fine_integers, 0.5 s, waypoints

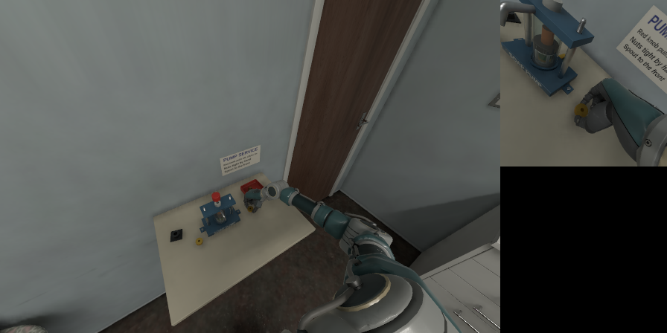R 555 -289 917, -2 15 -99, 94 34 3, 12, tips 15 27 124, 16 65 126, 6 44 71, -10 40 63, -21 39 57. Base. Camera 127 -47 1620, 66 -37 -66, -49 -87 0
55492,-28886,91704,-17377,-24866,-1698,1223,1510,2701,12432,1566,6480,12552,641,4368,7071,-980,3988,6293,-2093,3913,5699,0,0,0

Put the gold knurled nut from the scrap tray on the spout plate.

55849,-27400,100029,-17336,-24911,-1709,0,1600,3860,12166,1705,5347,12254,647,4376,6528,-965,4021,5772,-2061,3922,5332,4,-6,3
